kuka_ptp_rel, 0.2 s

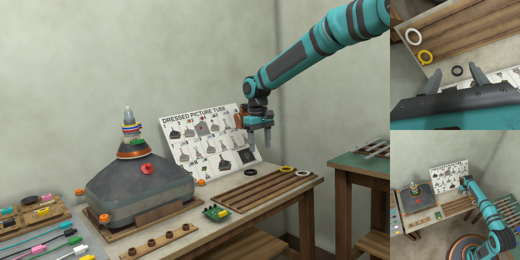R joints 0 2 111 0 66 -2, 656 -2 126, 0 0 -100, -3 100 0, 65. Camera -206 680 433, 88 -43 -20, -45 -89 -10

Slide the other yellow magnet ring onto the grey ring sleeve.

PTP_REL {A1 3.96, A2 0.90, A3 1.80, A4 0.06, A5 -2.18, A6 -6.31}
